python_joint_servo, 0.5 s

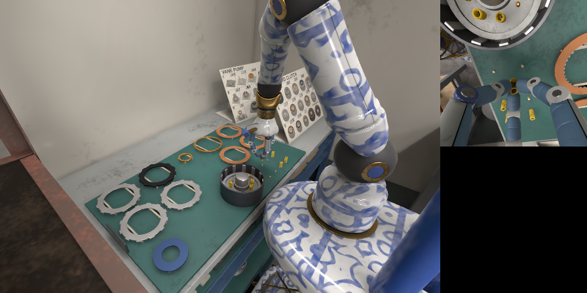R joints -35 29 -65 133 40 43 -17, 356 -113 102, -2 2 -100, 74 -67 -3, 7, tips 0 -12 146, 11 6 147, -9 5 147. Torso joints 509. Base. Camera 40 482 562, 55 -63 -54, -76 -65 -1
arm.servo_j([-0.614, 0.501, -1.135, 2.323, 0.703, 0.754, -0.304])
arm.gripper.move(0.007)
arm.move_thumb(0.000, -0.012, 0.146)
arm.move_index(0.011, 0.006, 0.147)
arm.move_middle(-0.009, 0.005, 0.147)
torso.move(0.509)
base.move(0.000, 0.000, 0.000)

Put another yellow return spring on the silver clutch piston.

arm.servo_j([-1.143, 0.402, -1.309, 2.426, 0.644, 0.792, 0.074])
arm.gripper.move(0.000)
arm.move_thumb(0.000, -0.008, 0.144)
arm.move_index(0.005, 0.003, 0.144)
arm.move_middle(-0.004, 0.002, 0.144)
